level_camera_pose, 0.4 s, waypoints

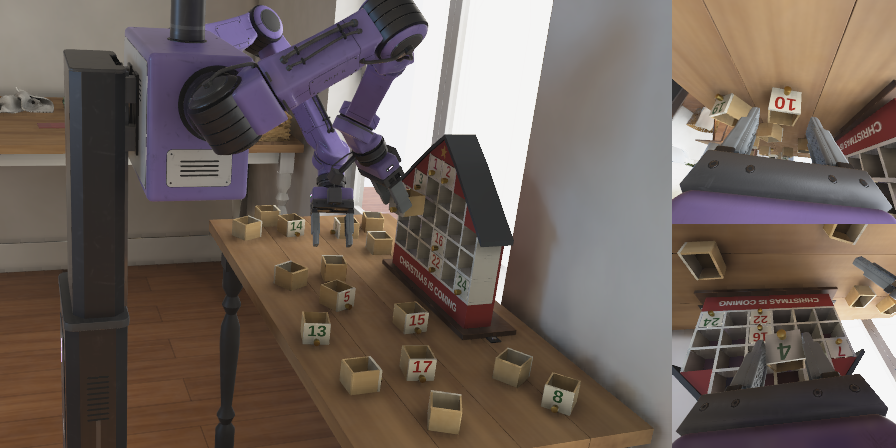R 170 503 1620, 49 82 30, -53 0 85, 49. L 51 653 1755, 10 82 -57, 99 0 16, 66. Base. Camera 1505, 3 33 94, 100 -9 0
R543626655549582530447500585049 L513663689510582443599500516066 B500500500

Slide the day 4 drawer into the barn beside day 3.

R546620660554582520464500593039
